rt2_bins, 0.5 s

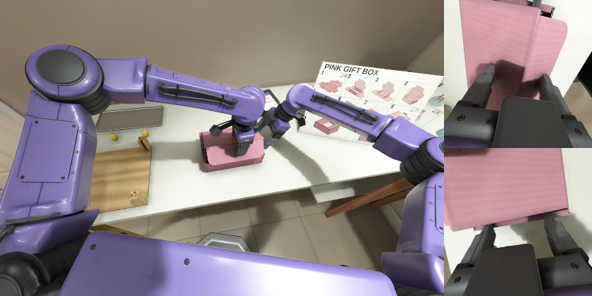R 544 -98 84, -13 41 -90, 95 31 0, 80. L 466 -7 138, 14 4 -99, -94 -31 -14, 73. Base. Head 7 56. Camera 117 9 618, 55 7 -83, 12 -99 0

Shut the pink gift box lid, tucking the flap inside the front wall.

0 128 128 128 128 128 128 38 138 132 118 130 122 128 59 128 128 128 128 128
